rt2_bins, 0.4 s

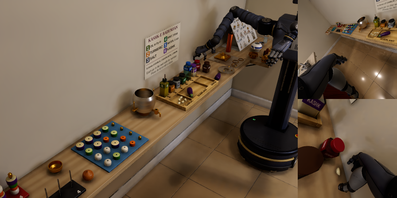R 216 -661 59, -28 -19 -94, 57 -82 -1, 47, tips 15 3 124, 15 88 125, 6 44 74, -10 40 66, -21 39 60. L 546 14 367, 0 0 -100, -93 37 0, 96, tips 15 12 123, 21 -106 124, 4 -106 125, -13 -107 122, -28 -104 102. Base. Camera 2405 473 1192, -68 -51 -53, -61 79 1

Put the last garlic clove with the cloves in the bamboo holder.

0 128 125 126 128 128 128 189 128 139 128 128 121 128 128 128 128 128 128 128 128 128 128 128 128 128 128 128 128 0 128 128 128 128 128 128 128 128 128 128 128 128 128 128 128 128 128 128
